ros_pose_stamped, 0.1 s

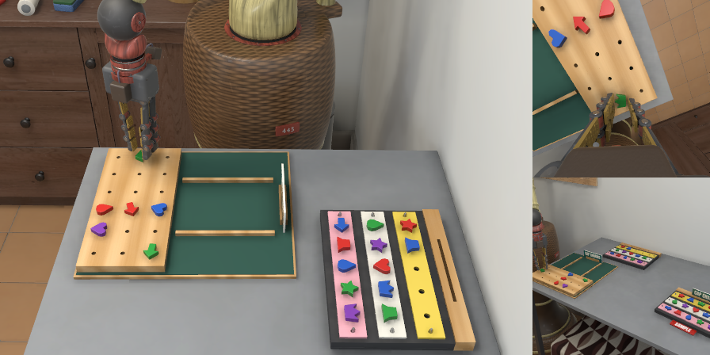R 292 -360 59, -1 1 -100, -69 -73 0, 28. Base. Camera 1393 -511 871, -72 28 -64, 35 94 1
pose: {position: {x: 0.2919, y: -0.3597, z: 0.0586}, orientation: {x: -0.929, y: 0.369, z: 0.005, w: 0.003}}
gripper: {position: 0.0280}
base: {forward: 0.0000, left: 0.0000, turn_left: 0.000}

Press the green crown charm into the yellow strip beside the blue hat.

pose: {position: {x: 0.2922, y: -0.3596, z: 0.0487}, orientation: {x: -0.928, y: 0.373, z: 0.004, w: 0.003}}
